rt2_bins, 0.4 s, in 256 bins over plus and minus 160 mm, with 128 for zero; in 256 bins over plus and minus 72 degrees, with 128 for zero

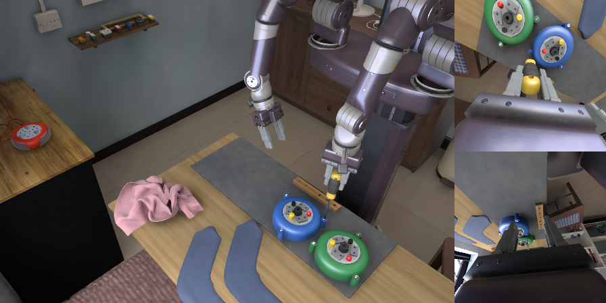R 360 -129 165, -1 45 -89, -100 0 1, 52. L 413 141 213, 1 0 -100, 34 -94 0, 32. Base. Camera 1125 474 976, -50 -55 -67, -74 67 0

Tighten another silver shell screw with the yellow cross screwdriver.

0 128 128 128 128 128 128 113 128 129 133 128 128 146 215 128 128 128
